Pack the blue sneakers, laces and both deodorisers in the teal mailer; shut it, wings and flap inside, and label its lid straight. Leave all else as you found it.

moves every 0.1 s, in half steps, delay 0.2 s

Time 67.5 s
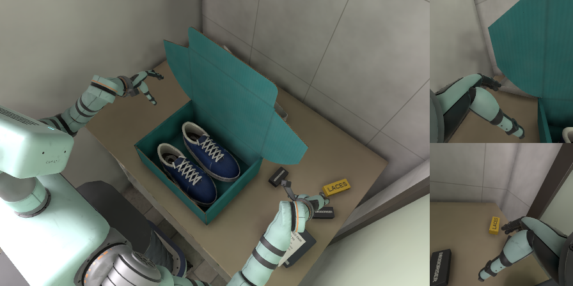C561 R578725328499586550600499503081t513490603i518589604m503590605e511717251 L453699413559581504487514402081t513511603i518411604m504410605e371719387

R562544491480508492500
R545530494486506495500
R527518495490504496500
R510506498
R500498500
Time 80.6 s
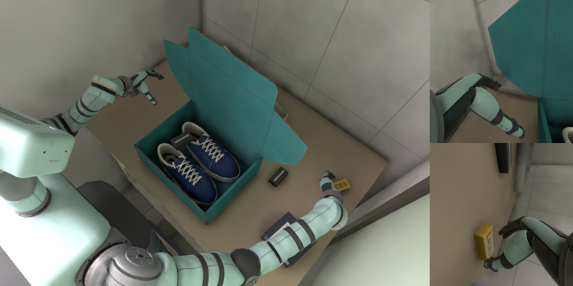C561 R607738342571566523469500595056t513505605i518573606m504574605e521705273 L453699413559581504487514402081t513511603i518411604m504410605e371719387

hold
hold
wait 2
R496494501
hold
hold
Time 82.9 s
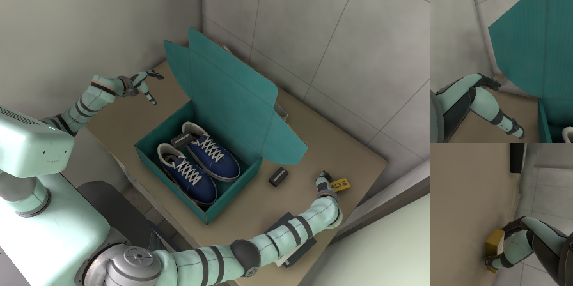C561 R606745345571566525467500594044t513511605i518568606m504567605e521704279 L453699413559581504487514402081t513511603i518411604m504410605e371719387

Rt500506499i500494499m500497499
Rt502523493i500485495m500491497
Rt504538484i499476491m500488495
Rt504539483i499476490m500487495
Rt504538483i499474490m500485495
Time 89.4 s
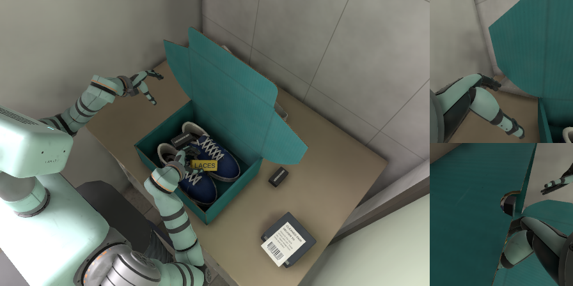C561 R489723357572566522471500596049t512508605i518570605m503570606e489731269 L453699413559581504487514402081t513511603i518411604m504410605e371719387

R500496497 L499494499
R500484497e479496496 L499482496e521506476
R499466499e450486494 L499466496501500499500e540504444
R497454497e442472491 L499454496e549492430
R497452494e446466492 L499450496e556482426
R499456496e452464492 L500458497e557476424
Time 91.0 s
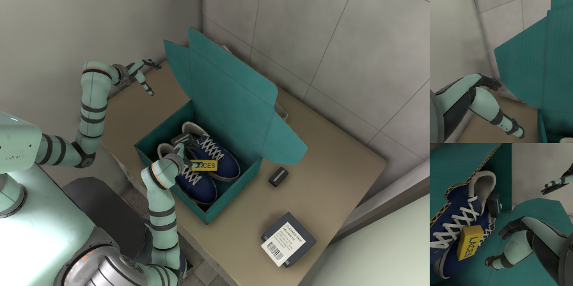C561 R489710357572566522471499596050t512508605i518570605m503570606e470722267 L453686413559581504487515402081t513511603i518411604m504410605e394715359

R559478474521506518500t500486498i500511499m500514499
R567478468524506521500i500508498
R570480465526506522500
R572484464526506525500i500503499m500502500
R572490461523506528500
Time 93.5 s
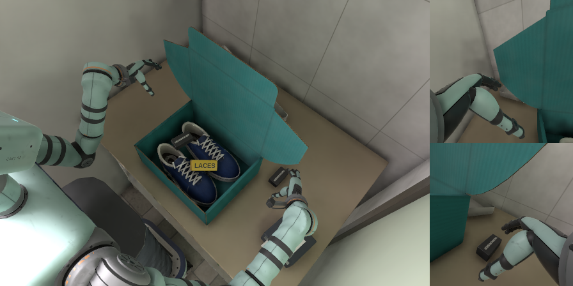C561 R560733344468585542557481580081t512489603i518589604m503590605e510703252 L453686413559581504487515402081t513511603i518411604m504410605e393715359

R516508527489512517500
R510502518493508510500
R503498508496504504500
R499496501499502501500
hold
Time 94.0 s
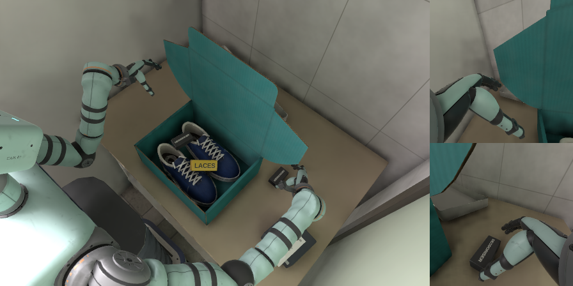C561 R565737351457582538567500574081t512489603i518589604m503590605e516697266 L453686413559581504487515402081t513511603i518411604m504410605e393715358

R497496500
hold
hold
hold
R496496501
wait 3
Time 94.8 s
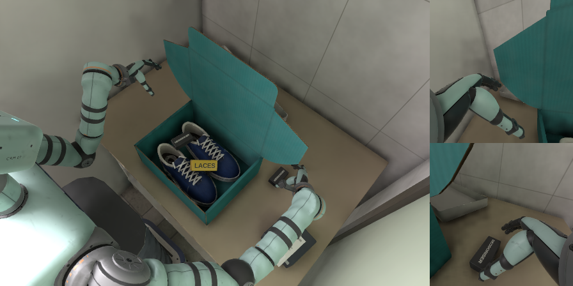C561 R565737352457582539567500574081t512489603i518589604m503590605e516697266 L453686413559581504487515402081t513511603i518411604m504410605e393715358

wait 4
R492506503
R487516507
R486520509500502500500
R486520509
R486518506
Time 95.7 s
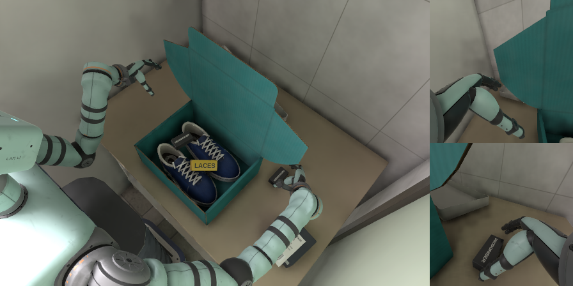C561 R563739353457582539567500574081t512489603i518589604m503590605e515697267 L453686413559581504487515402081t513511603i518411604m504410605e393715358

R486514506
R492506503499502499500
hold
hold
Rt500509501i500493501m500497500
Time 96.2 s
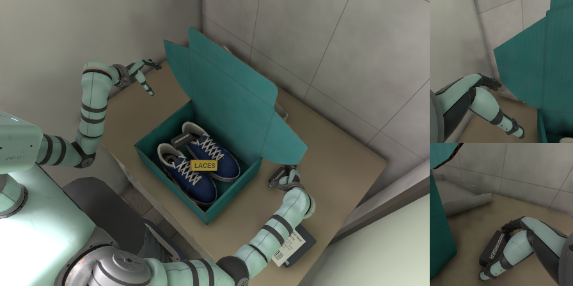C561 R561744354458582539568500573081t512489603i518589604m503590605e513699268 L453686413559581504487515402081t513511603i518411604m504410605e393715358

Rt500511501i500487501m500491500
Rt500510501i500491501m500488500
R497496500t500508501i500494500m500488500
Rt500510501i500495501m500499500
Rt501527499i500482500m500496500
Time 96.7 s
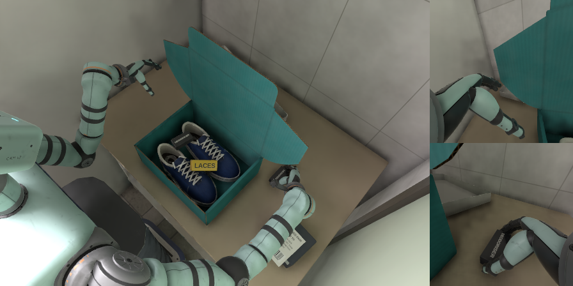C561 R561744354458582539568500573069t512499604i518579605m503581605e513699268 L453686413559581504487515402081t513511603i518411604m504410605e393715358

Rt503543493i499472498m500490500
Rt504546490i499468496m500486499
Ri499467496m500485499
Rt503542490i499468496
R499494499t503540492i499470497m500487499
R504480493t502537493i500473498m500488499
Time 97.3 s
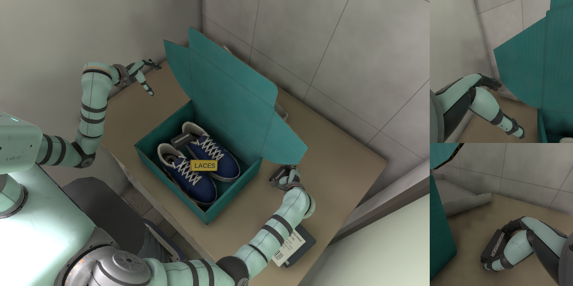C561 R561744354458582539568500573064t513503605i518579605m503579605e513699268 L453686413559581504487515402081t513511603i518411604m504410605e393715358

R513466487t502532495i500476499m501490500
R514462486t502527497i500479500m501491500
R510466487t501524498i499481500m500493500
R504480493t501522498i499483500
Rt501521499m500493500
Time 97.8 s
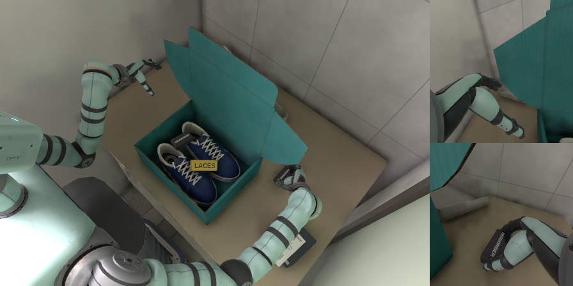C561 R564738352458582539568500573064t512503605i518579605m504580605e515698266 L453686413559581504487515402081t513511603i518411604m504410605e393715358

Rt502527497i499479499m500492499
Ri500478499
R494494497503500500500t502530497m500491500
R483484486506502497500t502529497m500492500
R469472472510506493500t502527497i499480499
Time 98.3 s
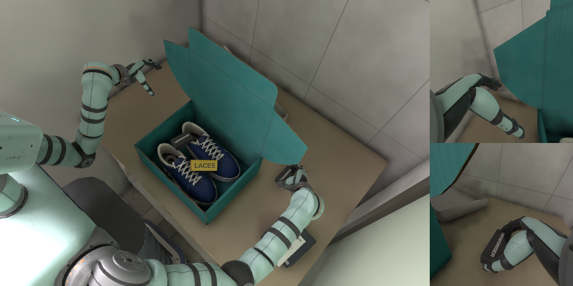C561 R564737351458582539568500573064t512502604i518578605m503579605e515697265 L453686413559581504487515402081t513511603i518411604m504410605e393715358

R450456460514510489500e465534421
R437440453517512488500e454534413
R433428457518512490500e455526420
R430422466515514490500t502525498i500482500m500494500e457522436
R425422477511516494500t502524499i500483500e458522457
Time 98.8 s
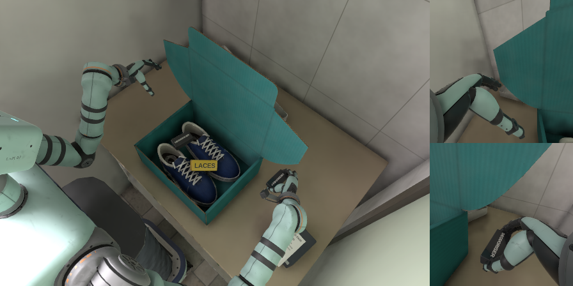C561 R551723341471579553574484565064t512502604i518578605m503579605e506705243 L453686413559581504487515402081t513511603i518411604m504410605e393715358

R419424488507516498500t502523499i500484500e460522481
R411438500501518501500i499483500m500495500
R403454508497520506500t502524499m500494500
R396480513493518510500t502527498i499481500m500493500
R394504514489516511500t502528497i500480499
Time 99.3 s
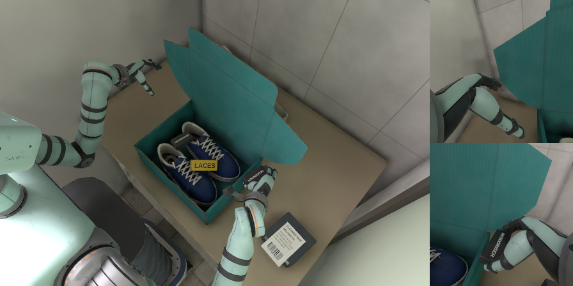C561 R532707339482578560583479552065t512501604i518578605m503579605e496710238 L453686413559581504487515402081t513511603i518411604m504410605e393715359

R397522511487514513500t502532496i500477499m501491500
R402534506489512514500t502534495i499475498m501490499
R411540500490510513500t502533496i499476499
R421540495492506511500t502531496i499477499m500491499
R446538495494502509500t502530497i499478499m500492500
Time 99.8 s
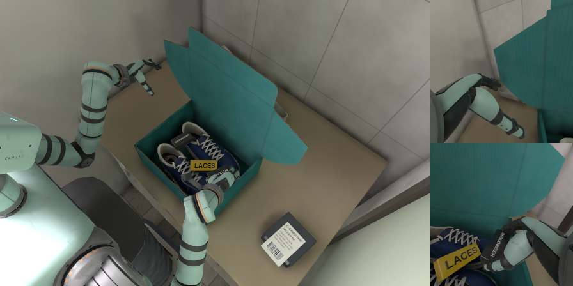C561 R504712341481581556591493540064t512502604i518578605m504579605e479720247 L453686413559581504487515402081t513511603i518411604m504410605e393715359

R470536496497502506500
R486534497t502529497i499480499m500493500
R496528499t501522499i500485500m500494500
R499514499t500507500i500495500m500498500
Rt500499500i500501500m500501500
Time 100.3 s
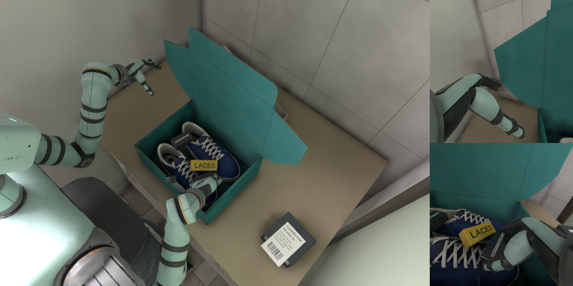C561 R494723340479582554593500537064t512502604i517578605m504579605e468722244 L453686413559581504487515402081t513511603i518411604m504410605e393715359

Rt500499500i500501500m500501500
Rt500499500i500502500m500502500
Rt500499500i500502500m500503500
Rt500494500i500505500m500506500
Rt501492500i500507500m500507500
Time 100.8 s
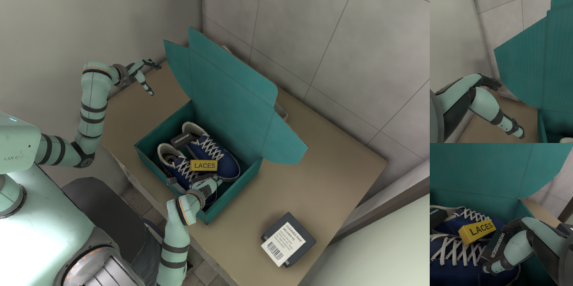C561 R494724340478582553593500537069t512499604i518580605m503581605e467722242 L453686413559581504487515402081t513511603i518411604m504410605e393715359

Rt501494500i500505500m500505500
Ri500501500m500501500
hold
hold
hold
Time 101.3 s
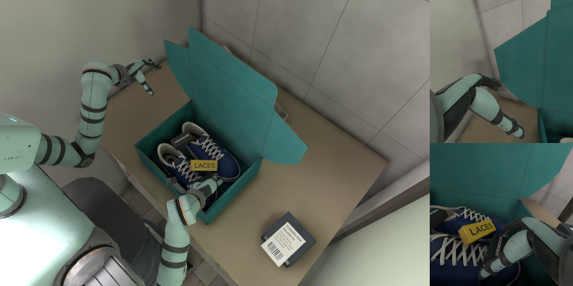C561 R494724340478582553593500537081t513492604i518587605m503587606e467722242 L453686413559581504487515402081t513511603i518411604m504410605e393715359

hold
hold
hold
R500498497
hold
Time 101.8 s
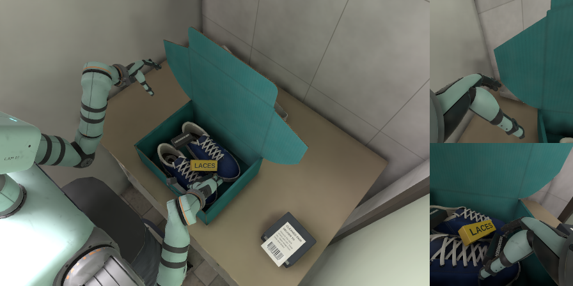C561 R494724340478582553593500537081t513492604i518586605m503587606e467722242 L453686413559581504487515402081t513511603i518411604m504410605e393715359

hold
hold
hold
hold
hold
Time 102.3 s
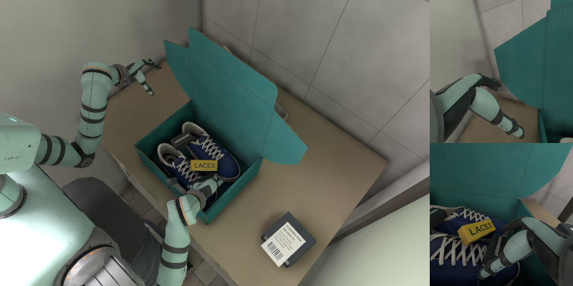C561 R494724340478582553593500537081t513492604i518586605m503587606e468722242 L453686413559581504487515402081t513511603i518411604m504410605e393715359

R499478499
R503458500499500499500
R524448504500502494500
R548442505503504491500e539498538
R566446501501504490500
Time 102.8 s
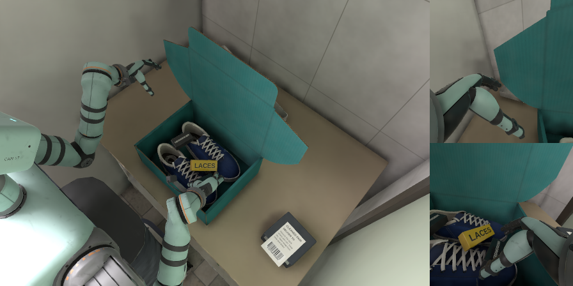C561 R496717340480582553593498537081t513492604i518586605m503587606e469722247 L453686413559581504487515402081t513511603i518411604m504410605e393715359

R579456493501506490500
R586468483503508491500
R589478475501508493500
R587490468503510494500e541482473
R584502465503514494500e529484464
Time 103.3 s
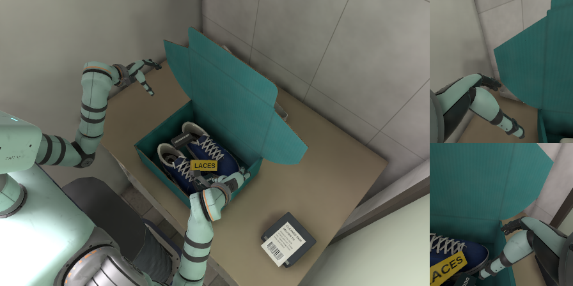C561 R517708338489583555594491532081t513492604i518586605m503587606e480720251 L453686413559581504487515402081t513511603i518411604m504410605e393715359

R577510464503514494500
R567512465504512496500
R549510475504510496500
R531508485503506497500
R513504493
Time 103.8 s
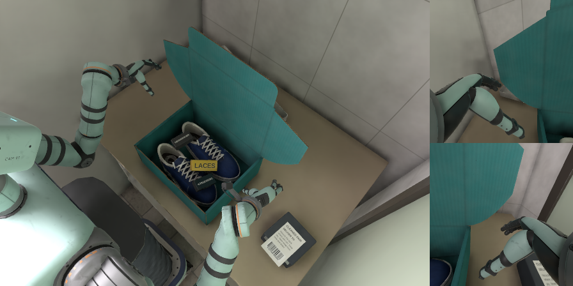C561 R539709329498581558597487522081t513492604i518586605m503587606e487716243 L453686413559581504487515402081t513511603i518411604m504410605e393715359

hold
R499496499
hold
R497496500 B499500499
B491497494
B477493484
